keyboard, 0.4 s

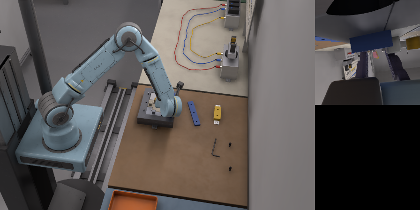R 99 1254 1283, 13 65 75, -99 0 17, 32. Base. Camera 2163, 1 70 71, 100 -2 0

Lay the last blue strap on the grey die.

> d5 r17 s8 k3 q1
